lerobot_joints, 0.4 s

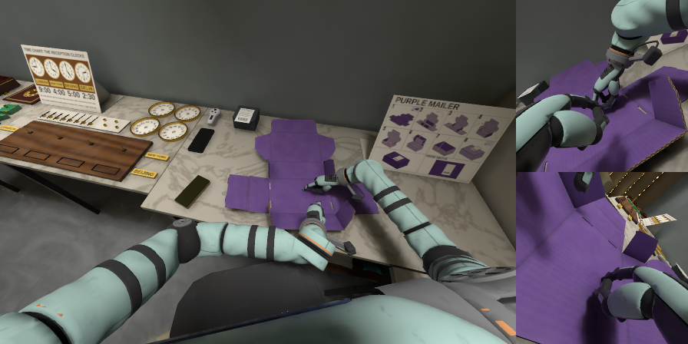R joints 8 44 -7 92 100 -79 -37, 412 -321 6, 4 5 -100, 47 88 6, 0, tips 27 65 79, 24 93 102, 5 34 54. L joints 52 -9 -84 91 28 -99 134, 274 -248 79, 6 -39 -92, -97 18 -14, 0, tips 28 -65 80, 25 -92 102, 4 -34 54. Torso joints 294. Base. Head -10 49. Camera 102 -14 615, 59 -11 -80, -17 -99 1
{"right_j1.pos": 8.2, "right_j2.pos": 43.8, "right_j3.pos": -6.8, "right_j4.pos": 92.3, "right_j5.pos": 99.9, "right_j6.pos": -79.0, "right_j7.pos": -37.4, "right_grip.pos": 0, "right_thumb_x.pos": 27.4, "right_thumb_y.pos": 65.4, "right_thumb_z.pos": 79.5, "right_index_x.pos": 24.3, "right_index_y.pos": 92.7, "right_index_z.pos": 101.7, "right_middle_x.pos": 5.0, "right_middle_y.pos": 34.2, "right_middle_z.pos": 54.0, "left_j1.pos": 52.3, "left_j2.pos": -9.5, "left_j3.pos": -83.6, "left_j4.pos": 91.4, "left_j5.pos": 27.7, "left_j6.pos": -98.9, "left_j7.pos": 133.7, "left_grip.pos": 0, "left_thumb_x.pos": 27.9, "left_thumb_y.pos": -64.9, "left_thumb_z.pos": 79.9, "left_index_x.pos": 24.5, "left_index_y.pos": -92.0, "left_index_z.pos": 102.2, "left_middle_x.pos": 4.5, "left_middle_y.pos": -34.0, "left_middle_z.pos": 53.9, "t1.pos": 294.2, "forward.pos": 0.0, "left.pos": 0.0, "turn_left.pos": 0.0, "pan.pos": -9.8, "tilt.pos": 49.2}

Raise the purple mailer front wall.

{"right_j1.pos": 8.8, "right_j2.pos": 43.5, "right_j3.pos": -8.5, "right_j4.pos": 91.5, "right_j5.pos": 96.6, "right_j6.pos": -79.1, "right_j7.pos": -36.2, "right_grip.pos": 0, "right_thumb_x.pos": 28.0, "right_thumb_y.pos": 65.6, "right_thumb_z.pos": 80.0, "right_index_x.pos": 22.4, "right_index_y.pos": 78.0, "right_index_z.pos": 105.6, "right_middle_x.pos": 5.0, "right_middle_y.pos": 34.3, "right_middle_z.pos": 54.0, "left_j1.pos": 52.9, "left_j2.pos": -9.4, "left_j3.pos": -84.2, "left_j4.pos": 90.9, "left_j5.pos": 27.7, "left_j6.pos": -98.2, "left_j7.pos": 134.2, "left_grip.pos": 0, "left_thumb_x.pos": 27.8, "left_thumb_y.pos": -64.8, "left_thumb_z.pos": 79.9, "left_index_x.pos": 24.5, "left_index_y.pos": -91.9, "left_index_z.pos": 102.2, "left_middle_x.pos": 4.5, "left_middle_y.pos": -34.0, "left_middle_z.pos": 53.8, "t1.pos": 294.1, "forward.pos": 0.0, "left.pos": 0.0, "turn_left.pos": 0.0, "pan.pos": -9.8, "tilt.pos": 49.2}
